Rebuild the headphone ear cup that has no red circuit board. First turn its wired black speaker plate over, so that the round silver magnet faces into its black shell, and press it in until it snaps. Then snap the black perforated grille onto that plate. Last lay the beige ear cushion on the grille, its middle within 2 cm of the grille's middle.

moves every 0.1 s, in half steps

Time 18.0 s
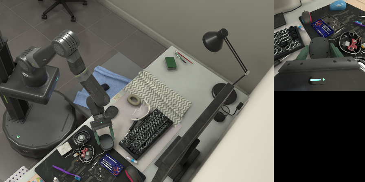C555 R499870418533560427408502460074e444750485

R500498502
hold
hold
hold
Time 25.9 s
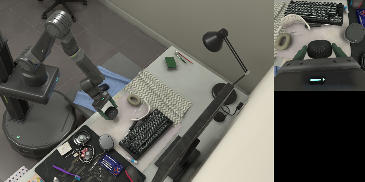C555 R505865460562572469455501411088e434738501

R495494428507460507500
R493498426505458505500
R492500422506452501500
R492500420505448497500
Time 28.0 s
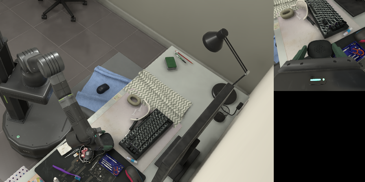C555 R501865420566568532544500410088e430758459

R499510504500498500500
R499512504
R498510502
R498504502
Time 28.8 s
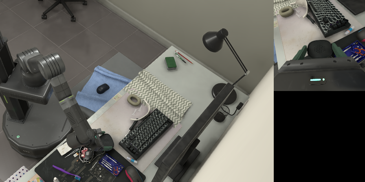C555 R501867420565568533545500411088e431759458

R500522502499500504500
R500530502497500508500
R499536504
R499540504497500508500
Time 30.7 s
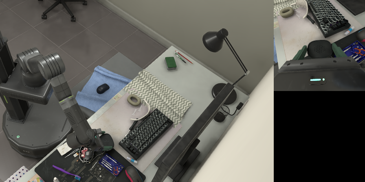C555 R501867420565568533545500411088e431759458

hold
hold
R498498502
hold
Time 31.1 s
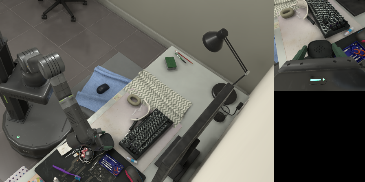C555 R501866420566568533545500411088e431759458

hold
hold
R498502502
R498504502
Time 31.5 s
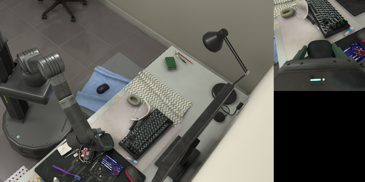C555 R501866420566568533545500411088e431759458

R498506502
R500504502
R500502502
hold
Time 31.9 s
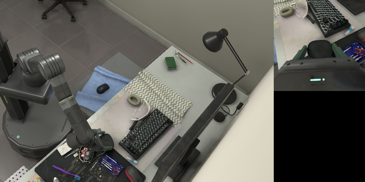C555 R501867420566568533545500411088e431759458

hold
R498500502500500500513
hold
hold
hold
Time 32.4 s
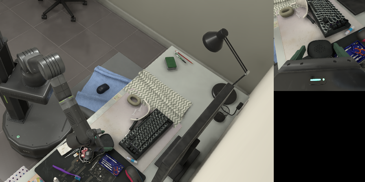C555 R501868420566568533545500411101e431760458

hold
hold
R500494502
R500488502
R501482506500502500500
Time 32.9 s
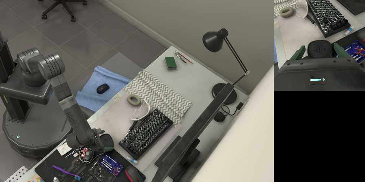C555 R501867420566568533545500411101e431759458

R506476513500506500500
R515474531502514500500
R528476551502524498500
R539484571502534498500
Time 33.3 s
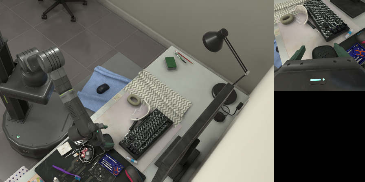C555 R505862426569567527535501406101e430753465

R545494586504542501500
R547502597504546501500
R547504601502546500500
R547504601500544502500
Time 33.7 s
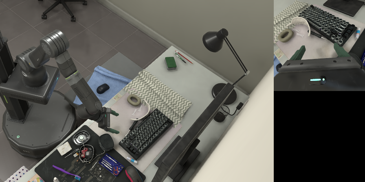C555 R514862443574567507506504400101e434745482

R545504600498542502500
R547506601494544501500
R547504599488546500500
R545504600490542500500
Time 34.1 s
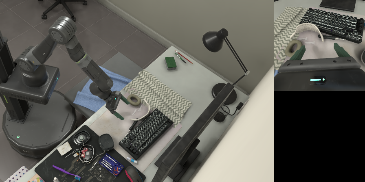C555 R525863466571567480472501404101e441742501

R543504598498536498500
R540502591503534494500
R534502580501530494500
R524502565499524496500
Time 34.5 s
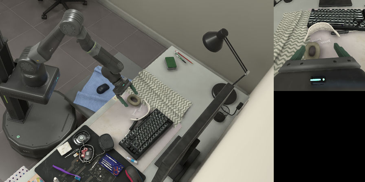C555 R535864489563565458444500417101e449745516

R514502543498516498500
R506500523498508498500
R503498509500504500500
R500498500
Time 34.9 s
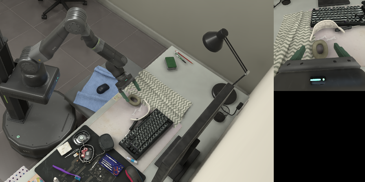C555 R537865495560564452437500422101e451747522

hold
hold
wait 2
R498498498
hold
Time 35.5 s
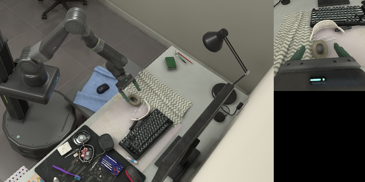C555 R537865495559565452438500422101e451747521

hold
R498498500
hold
R498500500
R500506498
R505516497
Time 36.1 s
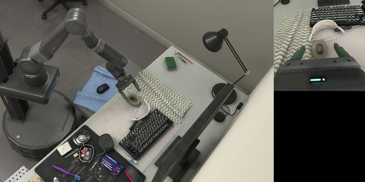C555 R538866494560565452438500422101e452747521

R507528495500498498500
R507536493
R507534495
R503528496
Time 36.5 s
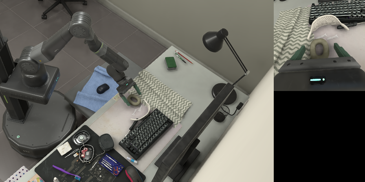C555 R539874493560564453438500421101e457752521

R500518500
R498510500
R498504500
hold
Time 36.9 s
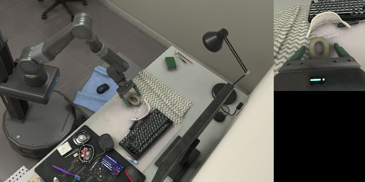C555 R539876493560564453438500421101e459754521

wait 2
R498498500500500500460
R498498500500500500460
R498498500500500500460
R500498500500500500463
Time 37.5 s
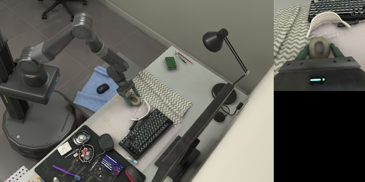C555 R539876493560564453438500421066e459754521

hold
hold
hold
hold
R498496500
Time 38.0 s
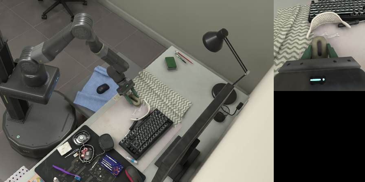C555 R540876493560564453438500421051e459754521

R498492500
R496482497
R495468495
R492454487
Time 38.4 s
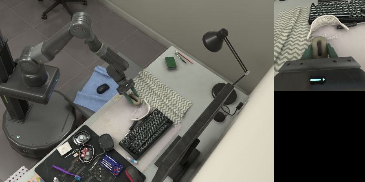C555 R539872492560564453438500421051e457752521

R487444478
R480446462500504502500
R470458445500508502500
R463472427500510500500
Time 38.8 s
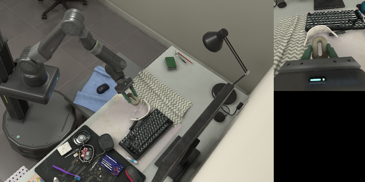C555 R535861484558565451436499423051e448745516

R455486414500514502500
R448496407500516502500
R448500405500516500500
R448500405500518500500
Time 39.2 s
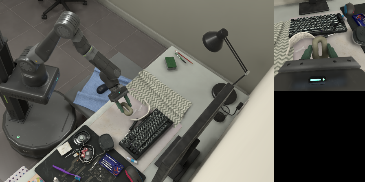C555 R525860464552565445428499431051e443742507

R448500405500518502500
R448500405500518500500
R447500402500518500500
R446500404500518500500
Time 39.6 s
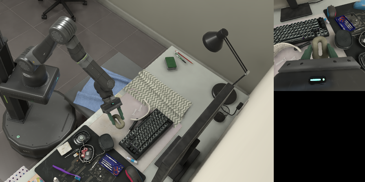C555 R513860443544566439419499441051e439742497

R448500405498518498500
R451500411498516498500
R457498424498514500500
R465496442498512500500
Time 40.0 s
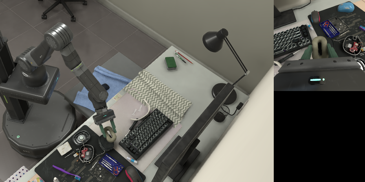C555 R503861423537565433413500451051e436743488

R478498462498508498500
R487498480
R493498495500502500500
hold
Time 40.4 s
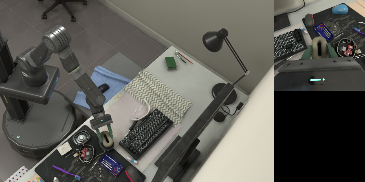C555 R500860417535564432411500455051e435744485

R500498502
hold
R500500502
R498504502
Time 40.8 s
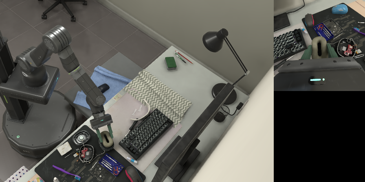C555 R500861417535565432411500455051e435744485

R500510502
R499516504
R499514504
R500510502
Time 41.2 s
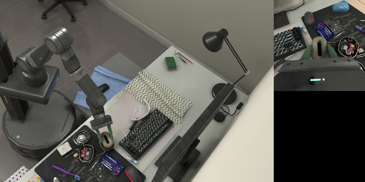C555 R500864417535565432411500455051e437746485

R500506502
R498502502
hold
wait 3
R500498502
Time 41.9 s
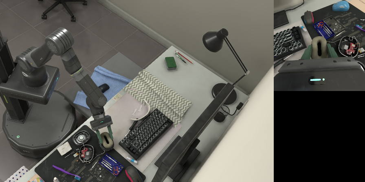C555 R500865417535565432411500455051e438746484

R499498504
hold
hold
hold
R500498502498500500540
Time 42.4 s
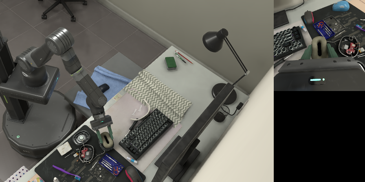C555 R500865418535565432411500455051e438746484

R500498502498500500540
R498498502500500500540
R498498502500500500540
R500498502500500500534
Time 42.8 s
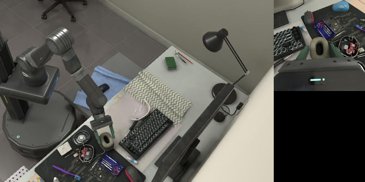C555 R500865418534564431411500455084e438746485

hold
hold
R498498502
R498496502
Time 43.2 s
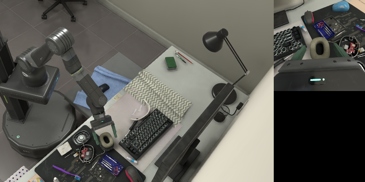C555 R500865418534564432411500455096e438746485

R498492502
R497484504
R495474507
R494464511
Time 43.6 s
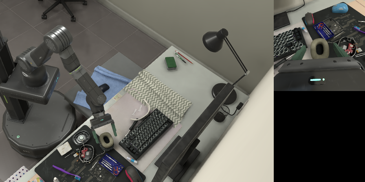C555 R499861419534564432411500455096e436744486

R491454517
R486446526
R482440536
R479442541
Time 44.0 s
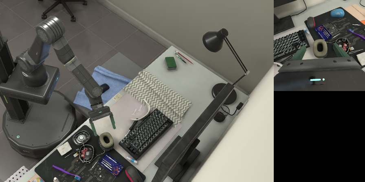C555 R497849425534564431411500455096e428737492

R479448541
R483460534
R488472522
R494484511
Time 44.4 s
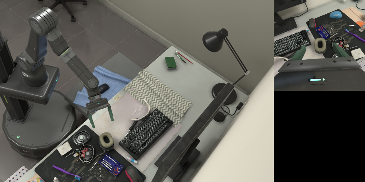C555 R494841431535564432411500455096e419732499

hold
R498498502
hold
hold
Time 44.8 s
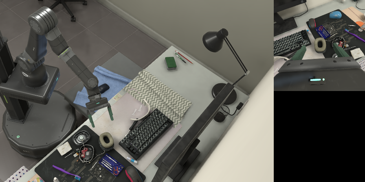C555 R493841431534564432411500455096e419731499

hold
hold
hold
hold
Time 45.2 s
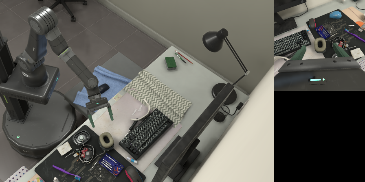C555 R493841431534564432411500455096e419731499

done
